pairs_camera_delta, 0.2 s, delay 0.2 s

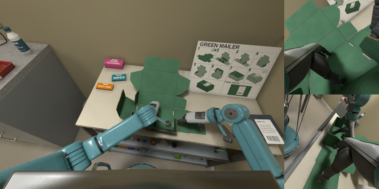R 235 153 604, 5 51 86, -95 -23 19, 72, tips 16 -12 123, 15 107 123, 6 44 74. L 78 115 667, 15 60 79, -18 80 -57, 64, tips 14 8 124, 15 -99 125, 6 -44 74. Base. Head 0 54. Camera 624, 0 -58 -81

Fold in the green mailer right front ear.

R: position x=-32 y=+5 z=-1 rotation rx=-13.3 ry=+0.3 rz=+10.4 grip=-1 thumb thumb_x=+0 thumb_y=+0 thumb_z=+0 index index_x=+0 index_y=+2 index_z=-1 middle middle_x=+0 middle_y=+0 middle_z=+0 | L: position x=-1 y=+8 z=+9 rotation rx=+0.0 ry=-0.3 rz=-0.1 grip=-15 thumb thumb_x=+5 thumb_y=-11 thumb_z=+2 index index_x=+2 index_y=+0 index_z=+1 middle middle_x=+0 middle_y=+0 middle_z=+0 | base forward=+0 left=+0 turn_left=+0.0
